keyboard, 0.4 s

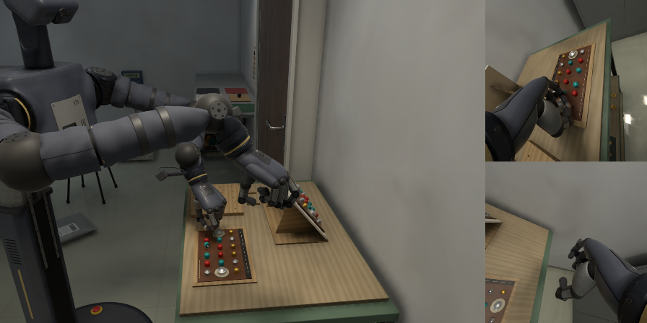R 52 371 639, 0 100 0, 98 0 -20, 28, tips 16 17 107, 16 77 108, 6 43 74, -10 40 66, -21 39 59. L -97 588 895, 0 100 1, -67 -1 74, 2, tips 18 -34 106, 19 -58 108, 7 -45 63, -10 -43 56, -22 -42 50. Base. Camera 625, 0 39 92, 100 -1 0

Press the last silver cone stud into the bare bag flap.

L> f8 s1 x2
